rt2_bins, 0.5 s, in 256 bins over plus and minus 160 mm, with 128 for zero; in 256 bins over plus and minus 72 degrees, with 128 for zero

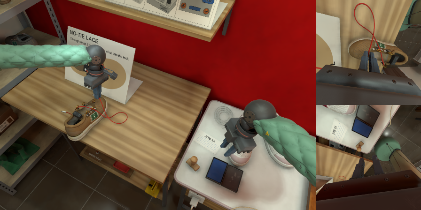R 569 -430 197, -11 23 -97, -90 -44 0, 24. L 747 163 130, -24 7 -97, -93 26 25, 6. Base. Camera 152 -287 928, 60 16 -79, 24 -97 -1

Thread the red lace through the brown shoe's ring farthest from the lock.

0 128 128 128 128 128 128 198 124 121 119 128 128 128 241 128 128 128
